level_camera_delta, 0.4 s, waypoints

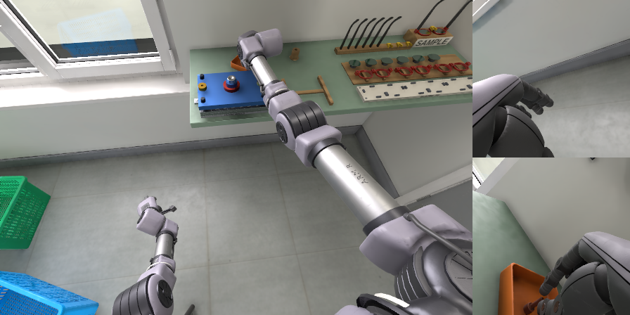R 38 519 761, 2 92 39, -49 -33 80, 0, tips 15 36 125, 21 55 126, 5 45 63, -12 43 56, -28 40 51. L -346 906 242, 0 100 0, 62 0 -78, 96, tips 15 12 123, 26 -105 124, 5 -106 125, -16 -106 122, -40 -102 103. Base. Camera 1384, 0 87 49, 100 0 0

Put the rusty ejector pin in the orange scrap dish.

R506454470496505502514t501491500i501511500m500499509r500497507l500498507 L500500500t500500500m500500500 B500500500
